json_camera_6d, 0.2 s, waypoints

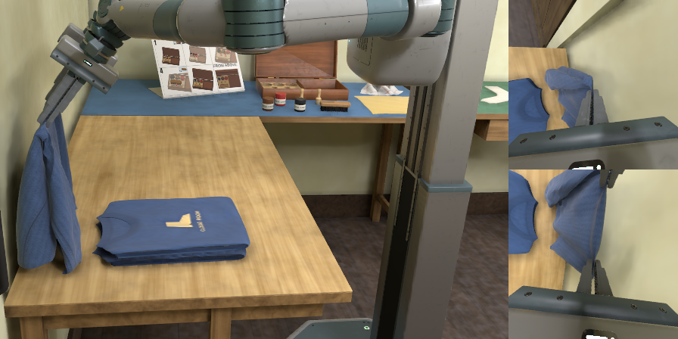R -466 -167 1380, -62 77 17, -75 -53 -39, 7. L -429 -104 1224, -62 76 17, -75 -53 -39, 4. Base. Camera 710, 5 -93 -37
{"right": {"position": [-0.466, -0.167, 1.380], "rotation": [0.214, 0.369, -0.904, -0.755, -0.525, -0.393], "gripper": 0.007}, "left": {"position": [-0.429, -0.104, 1.224], "rotation": [0.212, 0.371, -0.904, -0.752, -0.529, -0.394], "gripper": 0.004}, "base": [0.000, 0.000, 0.000]}

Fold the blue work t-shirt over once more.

{"right": {"position": [-0.444, -0.153, 1.391], "rotation": [0.214, 0.370, -0.904, -0.745, -0.538, -0.396], "gripper": 0.005}, "left": {"position": [-0.406, -0.090, 1.235], "rotation": [0.213, 0.368, -0.905, -0.744, -0.539, -0.395], "gripper": 0.000}, "base": [0.000, 0.000, 0.000]}
